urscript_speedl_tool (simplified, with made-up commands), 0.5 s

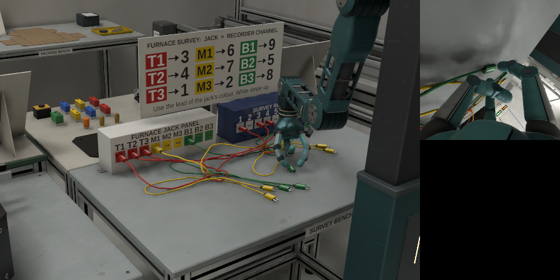R 271 711 1527, 4 72 -69, 4 -69 -72, 37, tips 0 29 106, 22 13 152, -22 13 152. Base. Camera 730, 1 39 92, 100 -3 0

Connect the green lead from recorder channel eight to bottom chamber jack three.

speedl(in_tool([0.001, -0.013, 0.014, -0.02, -0.01, 0.01]), a=5)
rq_move(191)
set_thumb([0.000, 0.000, 0.000])
set_index([0.000, 0.000, 0.000])
set_middle([0.000, 0.000, 0.000])
set_base([0.000, 0.000, 0.000])
